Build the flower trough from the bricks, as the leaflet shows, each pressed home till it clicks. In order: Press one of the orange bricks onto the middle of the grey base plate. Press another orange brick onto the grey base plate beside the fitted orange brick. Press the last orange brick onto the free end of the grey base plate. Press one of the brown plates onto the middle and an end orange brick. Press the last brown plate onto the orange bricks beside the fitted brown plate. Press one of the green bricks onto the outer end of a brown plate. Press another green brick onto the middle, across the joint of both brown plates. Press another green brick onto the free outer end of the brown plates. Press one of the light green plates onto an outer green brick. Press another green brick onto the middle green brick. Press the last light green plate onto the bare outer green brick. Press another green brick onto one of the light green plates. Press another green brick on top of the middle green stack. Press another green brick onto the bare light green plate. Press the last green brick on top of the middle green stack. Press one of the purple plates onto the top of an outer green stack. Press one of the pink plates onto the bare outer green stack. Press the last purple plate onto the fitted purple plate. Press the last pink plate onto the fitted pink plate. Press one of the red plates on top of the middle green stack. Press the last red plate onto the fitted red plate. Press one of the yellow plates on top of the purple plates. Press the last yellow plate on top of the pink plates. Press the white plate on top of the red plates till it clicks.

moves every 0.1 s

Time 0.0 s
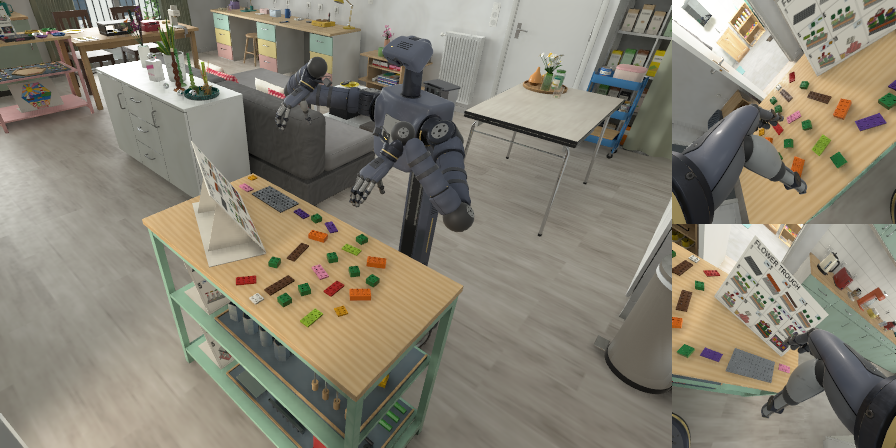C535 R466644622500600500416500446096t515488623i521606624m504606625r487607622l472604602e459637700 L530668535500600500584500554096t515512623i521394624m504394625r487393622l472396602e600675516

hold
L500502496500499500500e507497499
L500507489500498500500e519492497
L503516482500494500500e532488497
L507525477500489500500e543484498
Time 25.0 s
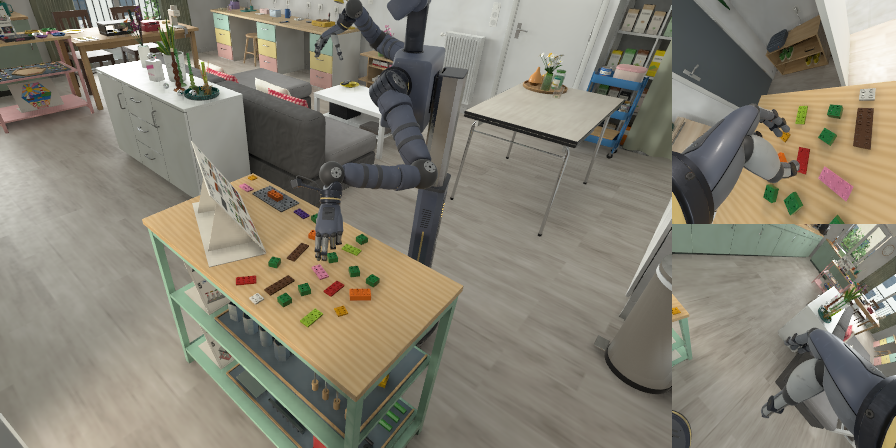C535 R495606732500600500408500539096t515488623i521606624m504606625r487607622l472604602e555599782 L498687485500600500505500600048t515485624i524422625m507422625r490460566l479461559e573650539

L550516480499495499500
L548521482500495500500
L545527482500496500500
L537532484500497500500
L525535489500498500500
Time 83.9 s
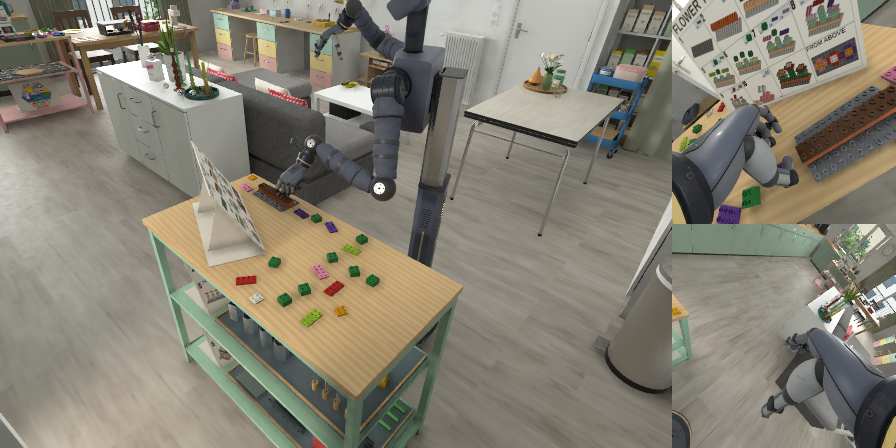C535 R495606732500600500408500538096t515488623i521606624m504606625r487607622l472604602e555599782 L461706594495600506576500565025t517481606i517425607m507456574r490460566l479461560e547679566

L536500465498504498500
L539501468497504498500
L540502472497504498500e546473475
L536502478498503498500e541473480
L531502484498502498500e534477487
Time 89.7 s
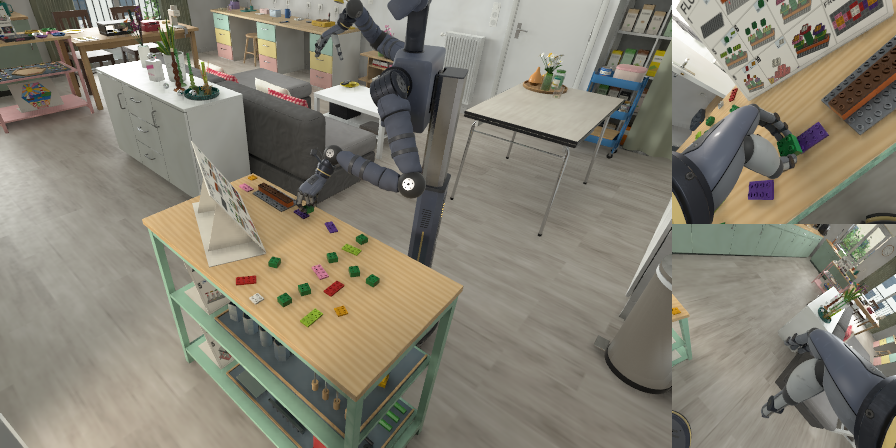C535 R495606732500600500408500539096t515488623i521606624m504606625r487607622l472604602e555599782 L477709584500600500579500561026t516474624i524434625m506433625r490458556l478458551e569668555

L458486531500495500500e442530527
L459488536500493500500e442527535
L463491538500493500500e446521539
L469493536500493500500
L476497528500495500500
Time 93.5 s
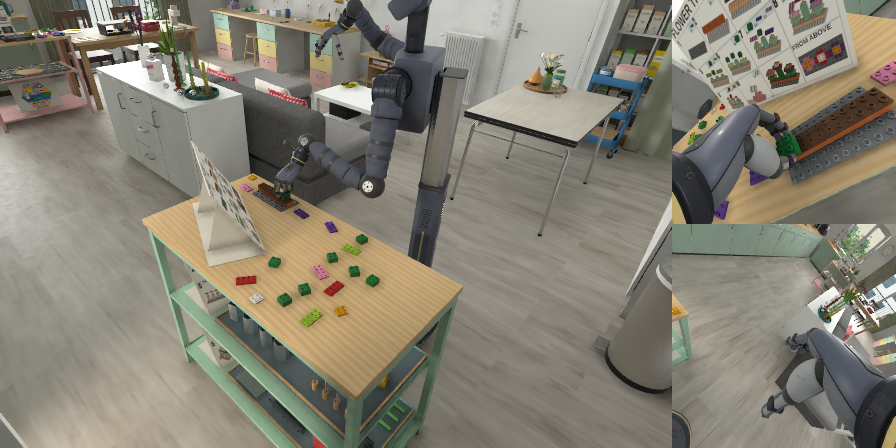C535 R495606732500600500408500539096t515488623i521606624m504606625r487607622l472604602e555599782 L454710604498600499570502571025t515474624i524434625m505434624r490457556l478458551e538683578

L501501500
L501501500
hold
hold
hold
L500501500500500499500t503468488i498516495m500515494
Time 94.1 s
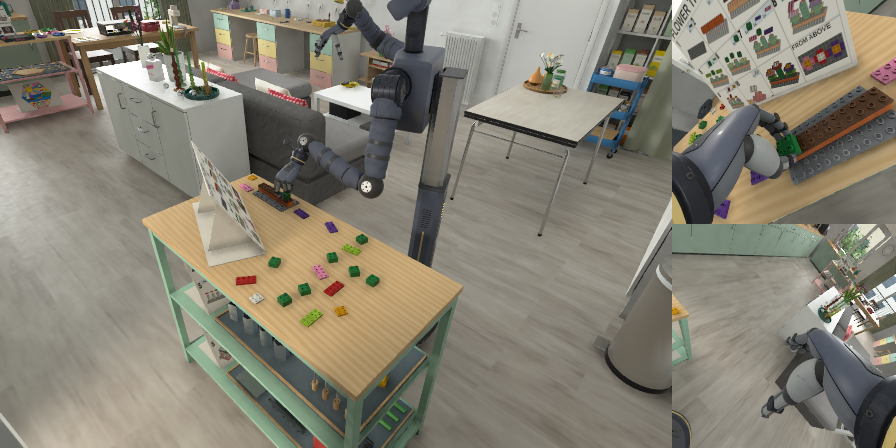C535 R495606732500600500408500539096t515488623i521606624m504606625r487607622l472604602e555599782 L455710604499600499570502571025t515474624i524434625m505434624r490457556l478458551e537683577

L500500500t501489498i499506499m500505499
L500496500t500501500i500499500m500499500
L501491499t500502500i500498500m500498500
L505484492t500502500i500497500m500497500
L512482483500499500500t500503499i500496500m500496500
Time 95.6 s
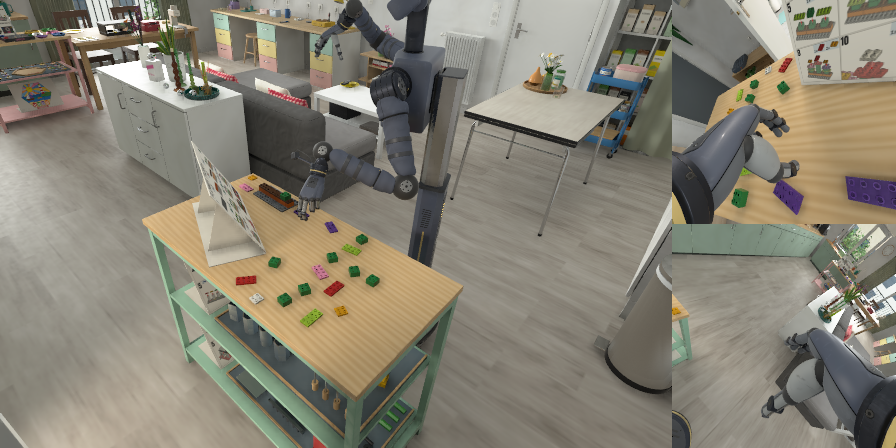C535 R495606732500600500408500539096t515488623i521606624m504606625r487607622l472604602e555599782 L481702557500600501533499595048t515485624i524422625m506422625r490459565l478460558e565675563

L514505459499481500500
L516506460499481500500l501500501e506499502
L519506461500481499500e505499501
L521505461500481499500e505500502
L524505462499480500500e506500503
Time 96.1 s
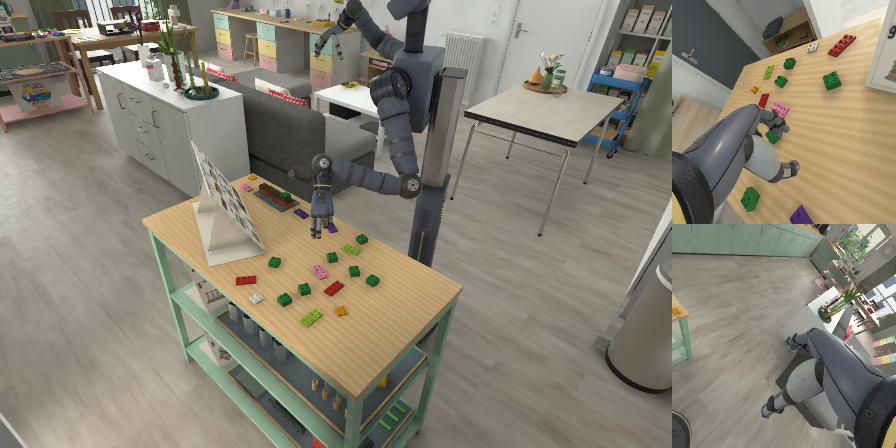C535 R495606732500600500408500538096t515488623i521606624m504606625r487607622l472604602e555599782 L491705535501600501497499600048t515485624i524422625m506422625r490459566l479461560e569675564

L526506463499481500500e508499502
L526506466500485500500
L523505472500489500500
L515508483500494499500
L506511492
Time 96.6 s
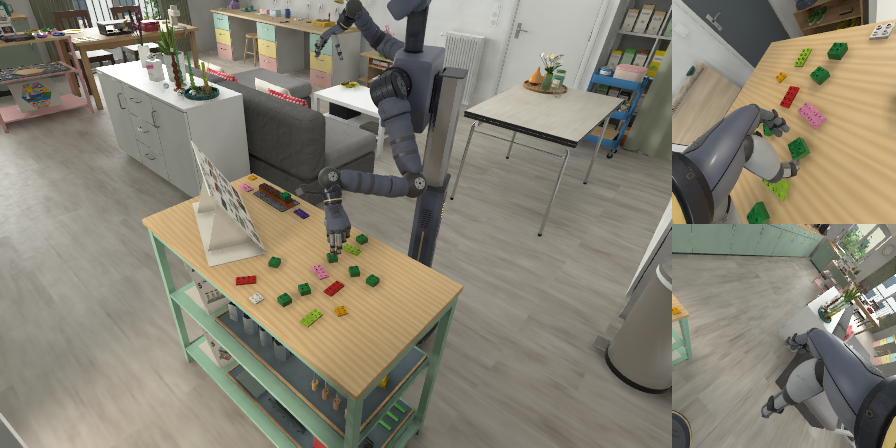C535 R495606732500600500408500539096t515488623i521606624m504606625r487607622l472604602e555599782 L503708519500600502473498596048t515485624i524422625m506422625r490459566l479460560e573674565

L501507498499500500500
L500502500
hold
hold
L500505500
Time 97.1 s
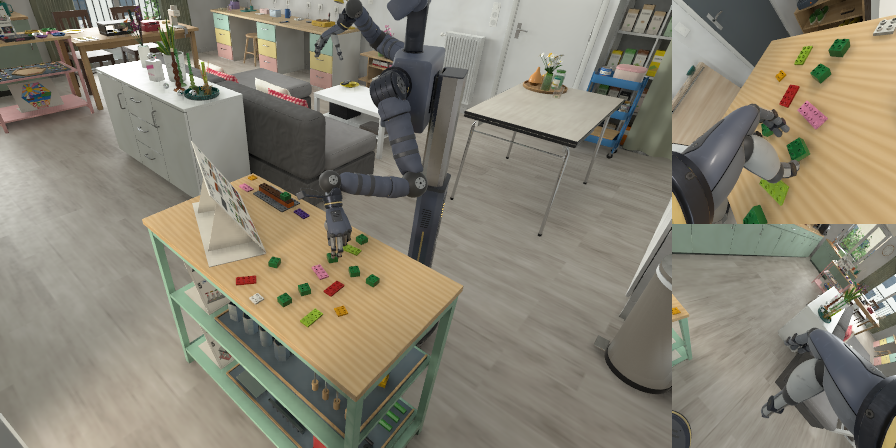C535 R495606732500600500408500539096t515488623i521606624m504606625r487607622l472604602e555599782 L503710519500600501473499596048t515485624i524422625m506422625r490459566l479460560e573674566

L499511500
L499514501
L500514501499499500500
L500511500
L500508500e501499499
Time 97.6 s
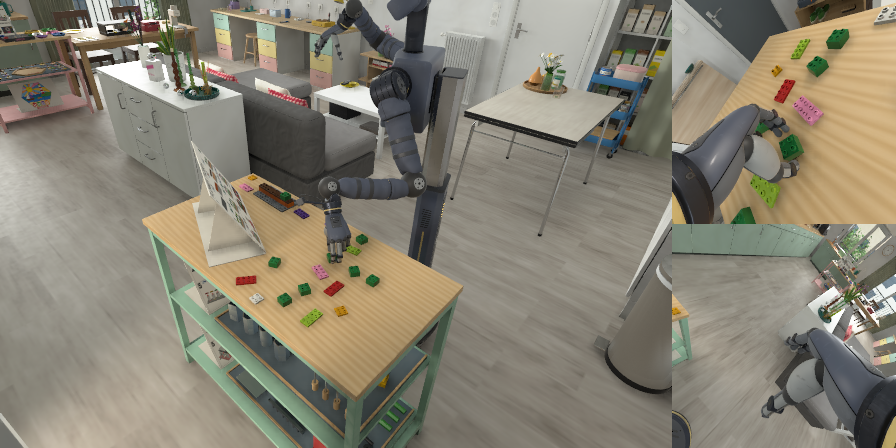C535 R495606732500600500408500539096t515488623i521606624m504606625r487607622l472604602e555599782 L503717519500600500472500596048t515485624i524422625m506422625r490459566l479460560e573675568

hold
hold
L500500500
hold
Lt500496500i500504500m500503500
Lt500495500i500505500m500504500
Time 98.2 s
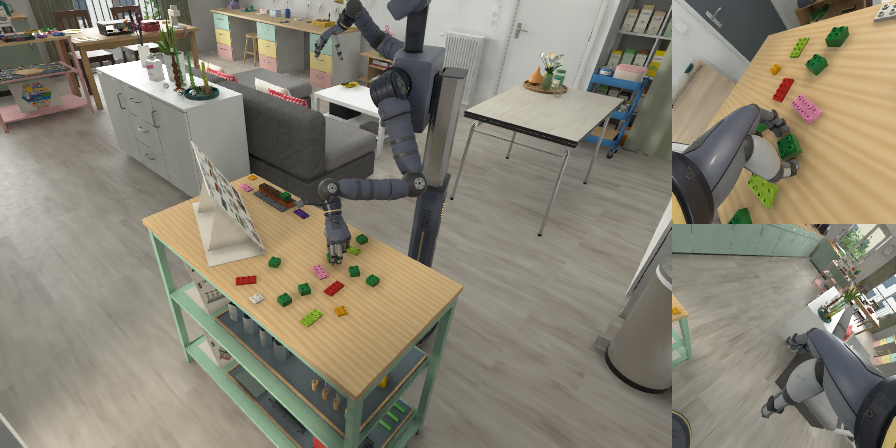C535 R495606732500600500408500539096t515488623i521606624m504606625r487607622l472604602e555599782 L503718519500600500472500596044t515483624i524424625m506423625r490459566l479460560e573675567

Li500505500m500504500
Lt500496500i500505500m500504500
Li500505500m500504500
Lt500497500i500505500m500504500
Lt500497500i500505500m500504500
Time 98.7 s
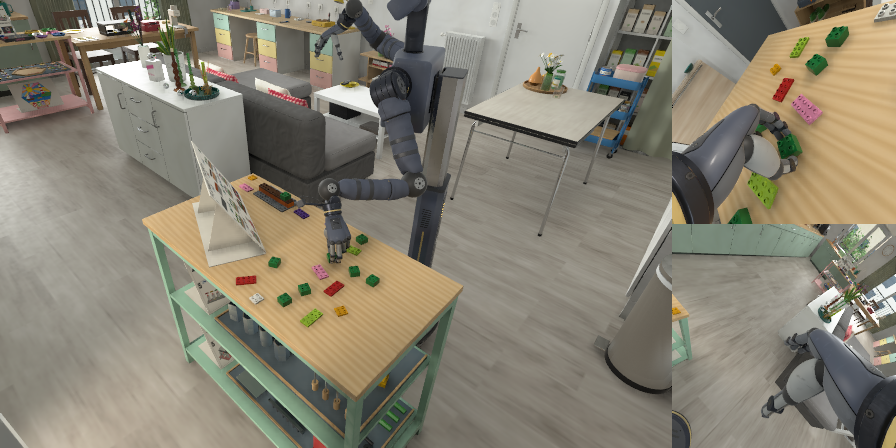C535 R495606732500600500408500539096t515488623i521606624m504606625r487607622l472604602e555599782 L503718519500600500472500596032t515478624i524432625m506430625r490459566l479460560e573675567

Lt500497500i500505500m500504500
Lt499500500i500502500m500504500
Lt500501500i500500499m500504500
Lt500499500i500502500m500499500
Lt501488498i499506499m500502499r500500499l500500499
Lt502479495i499510497m500506497r500500497l500500497
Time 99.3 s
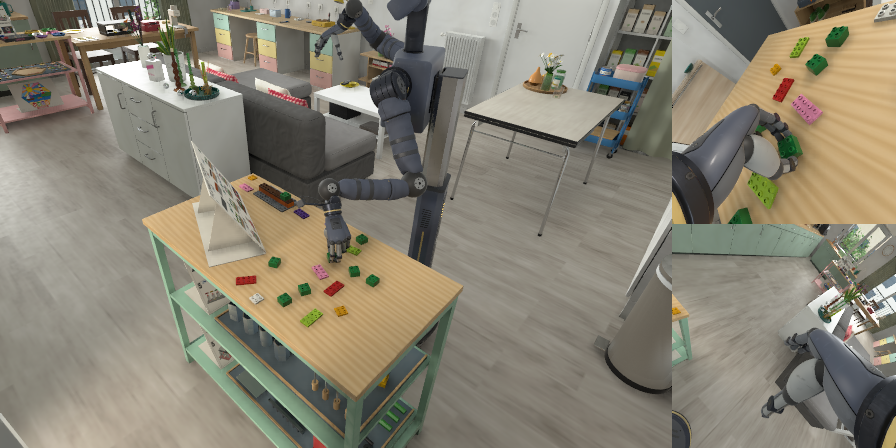C535 R495606732500600500408500539096t515488623i521606624m504606625r487607622l472604602e555599782 L503718519500600500472500596029t515477624i524434626m506433625r490459565l479460560e573675567

Lt502475493i498512496m499511496
Li498513496r500500497l501500497
L500499500r500500497
L500492500l501499498
L498484503500501500500r500500497l500500498
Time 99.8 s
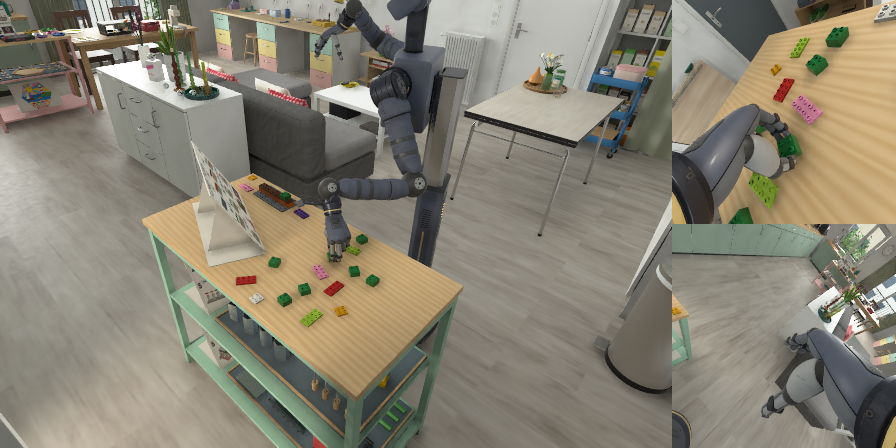C535 R495606732500600500408500539096t515488623i521606624m504606625r487607622l472604602e555599782 L503716519500600500472500596026t515475624i523435625m506434624r490459561l479460555e573675567

L491482514500504500500
L483484527500508500500r499499497l500500498
L477487536500512500500
L473490541500515500500e491502498
L471493542501517500500i499513496r500499498l500499498e488502496
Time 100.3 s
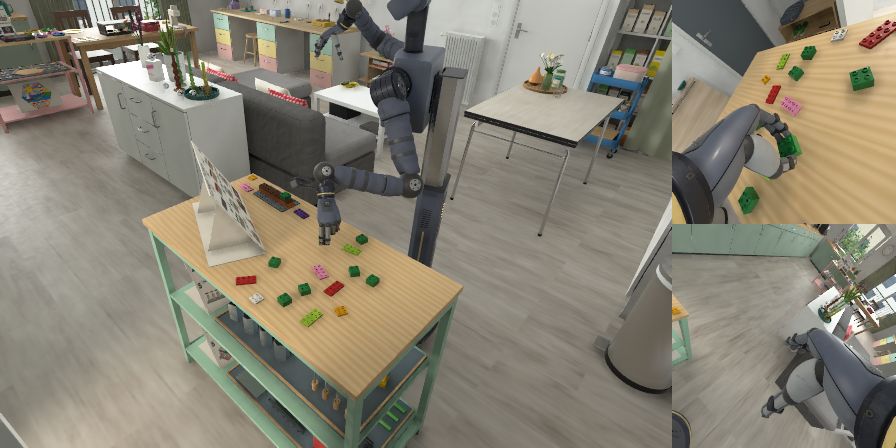C535 R495606732500600500408500539096t515488623i521606624m504606625r487607622l472604602e555599782 L493708533500600499489501599026t515475624i523435625m506434624r490459558l479460553e570676567

L471494542501517500500e485503498
L471495542501517500500e482504499
L470495542500517500500e480504499
L470496542500518500500e478504500
L470496541501518500500e475504501
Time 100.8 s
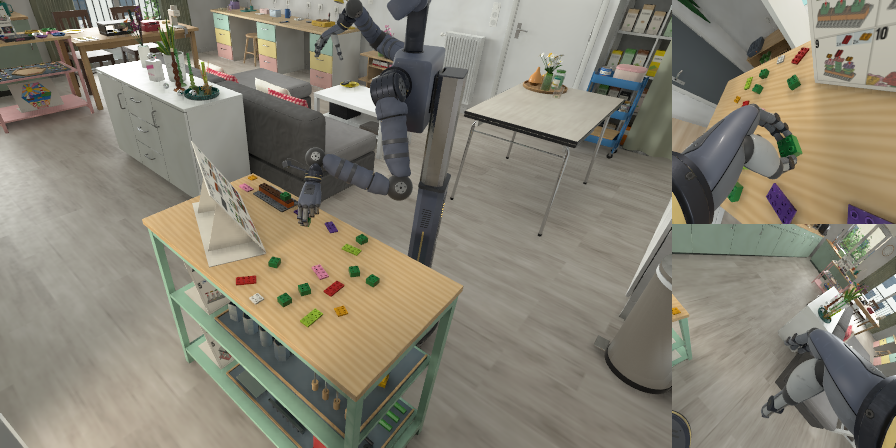C535 R495606732500600500408500538096t515488623i521606624m504606625r487607622l472604602e555599782 L479706553500600499518501598026t515475624i524435625m506434624r490458556l478459551e559678566

L469497541501517500500e473504502
L469497541501516501500e470504504
L468497540501515501500e469504506
L468497540501515500500
L468498540500514500500
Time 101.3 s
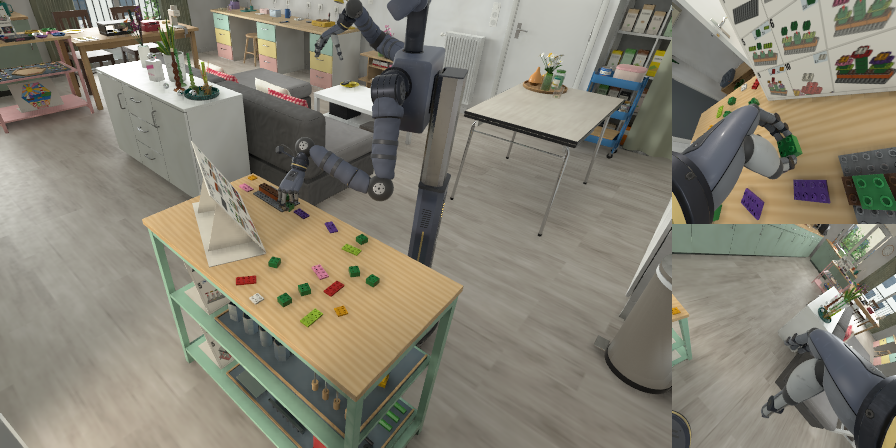C535 R495606732500600500408500539096t515488623i521606624m504606625r487607622l472604602e555599782 L459704577500600500549500587026t515476624i524435625m506434624r490458556l478459551e543680568

L467498540500513500500
L467498540501512500500
L469498541501511501500
L477499544501509501500e474500521
L487500546501507500500e480501522
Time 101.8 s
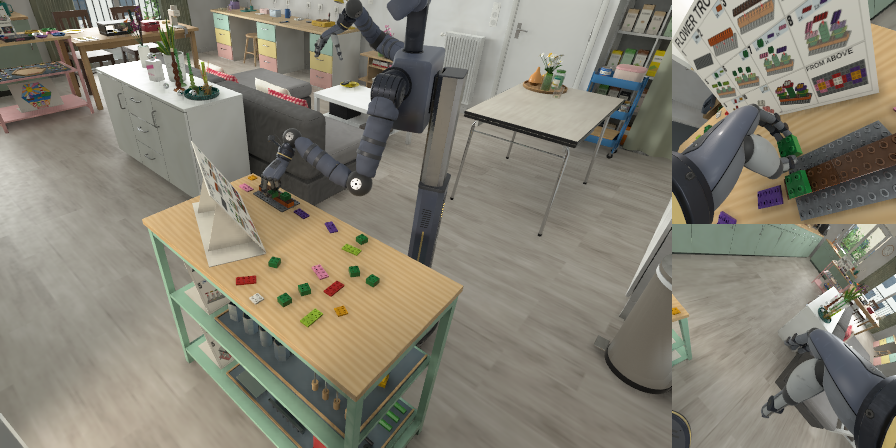C535 R495606732500600500408500539096t515488623i521606624m504606625r487607622l472604602e555599782 L442703600500600500566500575026t515476624i524435625m506434624r490458556l478459551e525681578

L500502542500505500500
L509503535500504501500
L509507521
L504511507
L501509500
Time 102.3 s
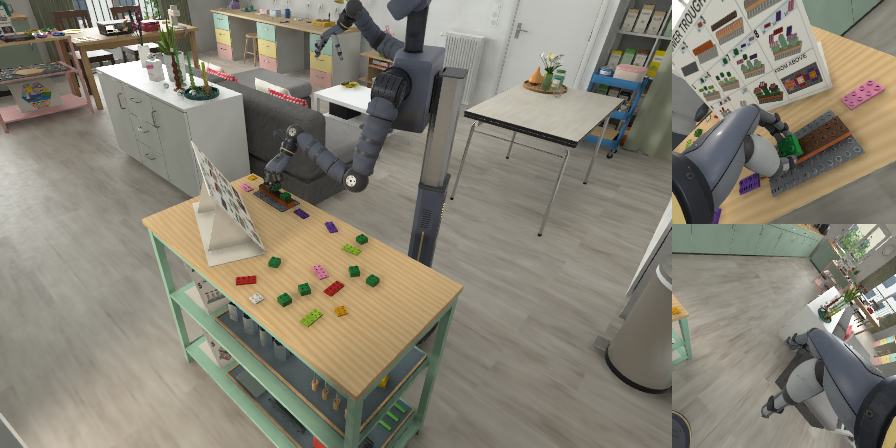C535 R495606732500600500408500539096t515488623i521606624m504606625r487607622l472604602e555599782 L444706615500600500571500571026t515476624i524435625m506434624r490458556l478459551e524682586

hold
hold
hold
hold
hold
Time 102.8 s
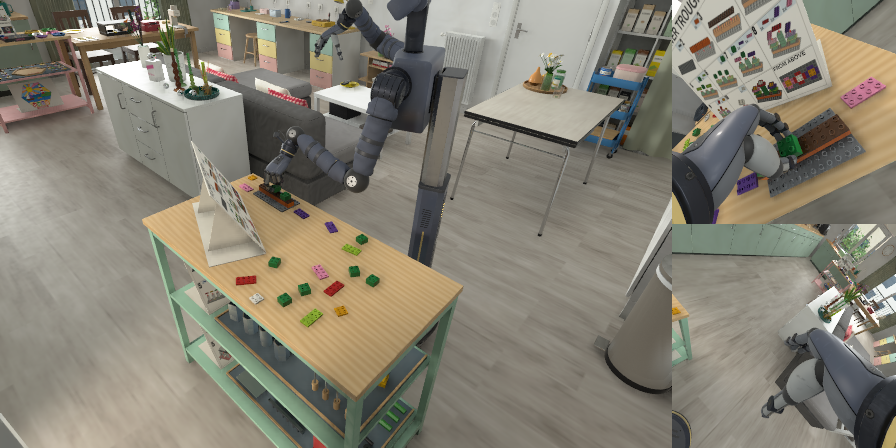C535 R495606732500600500408500539096t515488623i521606624m504606625r487607622l472604602e555599782 L444707615500600500571500571026t515476624i524435625m506434624r490458556l478459551e524683586

L500501499500497500500
L500503500500495500500
hold
L500501500500499500500
hold
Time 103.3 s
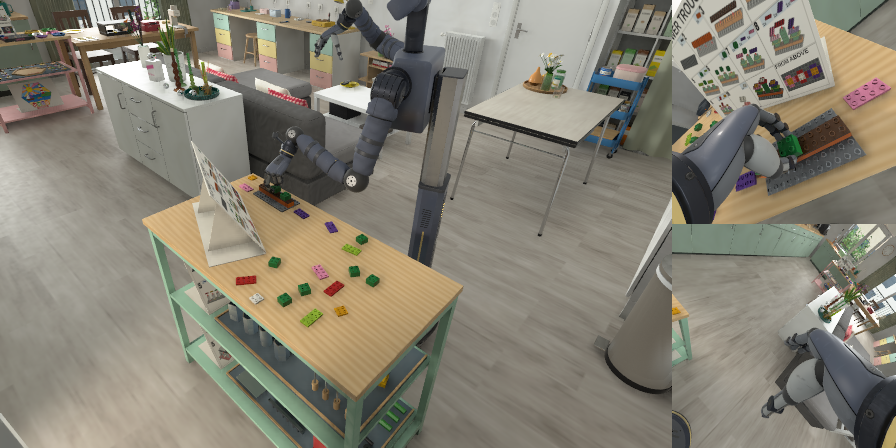C535 R495606732500600500408500539096t515488623i521606624m504606625r487607622l472604602e555599782 L444708615500600500567500574026t515476624i524435625m506434624r490458556l478459551e524683587

hold
hold
L501501500
L501502500
L500502500
L500501500
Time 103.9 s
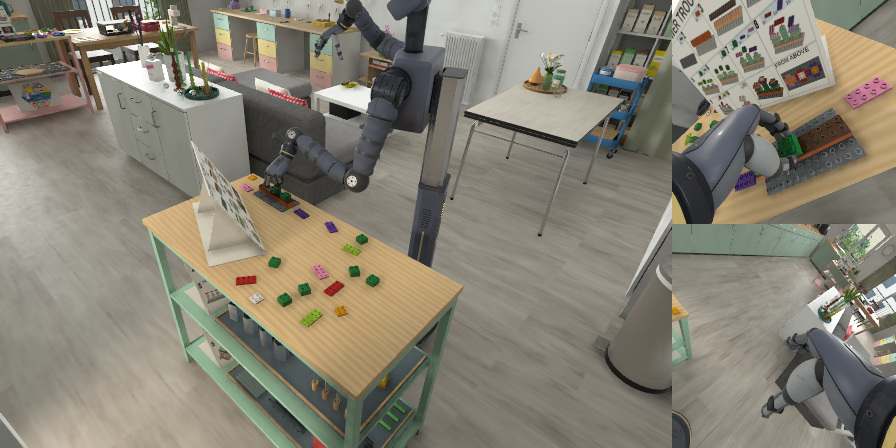C535 R495606732500600500408500539096t515488623i521606624m504606625r487607622l472604602e555599782 L444709614500600500567500574026t515476624i524435625m506434624r490458556l478459551e525683587

hold
L500501500
Lt503476493i498514496m500509497r500499500l500499500
hold
L500501500
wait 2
L500505500t504466487i497519493m500514495
L501508501t505461483i497522491m499517493
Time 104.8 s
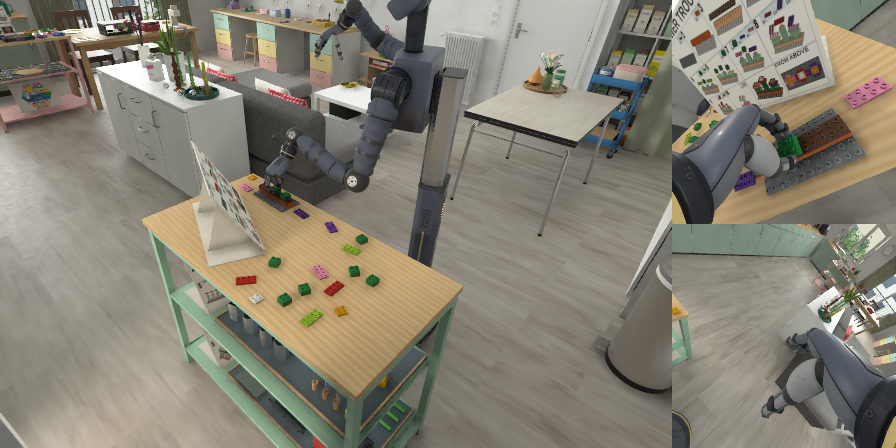C535 R495606732500600500408500539096t515488623i521606624m504606625r487607622l472604602e555599782 L444709614499600500567500574026t515475624i524435625m506434624r490457556l478458551e525683587

L502512501t505459482i496523491m499518493
L502515501i496524491
L502517501i497522492m499519492
L502520501
hold
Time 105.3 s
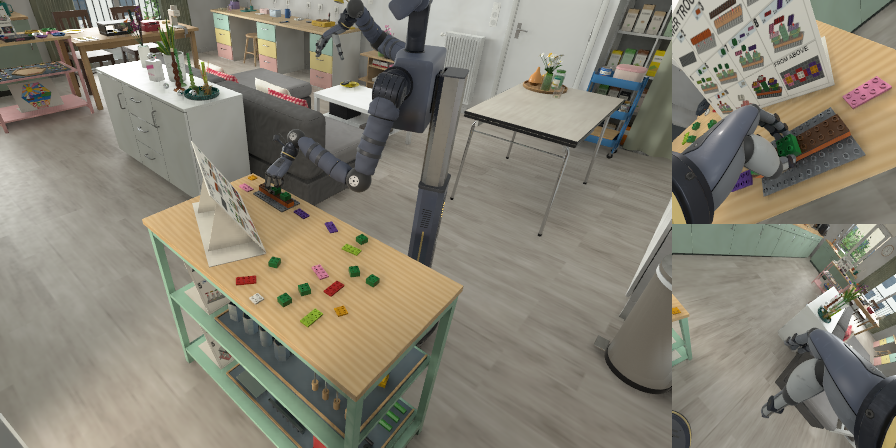C535 R496606732500600500408500538096t515488623i521606624m504606625r487607622l472604602e555599782 L444710615497600500567502574025t514474624i523435625m505434624r490457556l478458551e526683588

L502520500500500497500
hold
hold
L502514500
L502509500
L501505500
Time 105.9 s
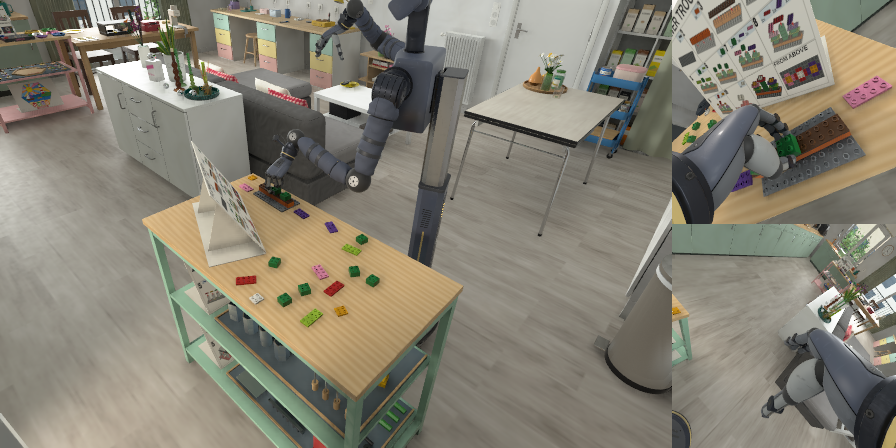C535 R496606732500600500408500539096t515488623i521606624m504606625r487607622l472604602e555599782 L444710615498600500567501574025t514475624i523435625m505434624r490457556l478458551e525683588

L501502500e498499498
L501501500
hold
hold
L501501500t503474492i498514496m501512496
L501500500t500495499i500502499m500502499
